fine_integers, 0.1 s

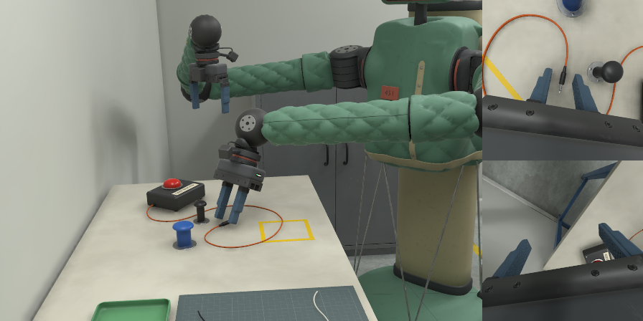R 663 -329 197, 0 0 -100, 0 100 0, 110. L 911 -31 22, 47 -2 -88, -5 -100 0, 34. Camera 1695 779 486, -69 -67 -29, -68 73 -4
66251,-32944,19672,-7,-31393,-14,11000,91133,-3095,2161,30361,-713,7560,3440

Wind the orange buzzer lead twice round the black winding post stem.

66245,-32958,19677,-8,-31406,-3,11000,91315,-3107,1489,30386,-821,7535,3440
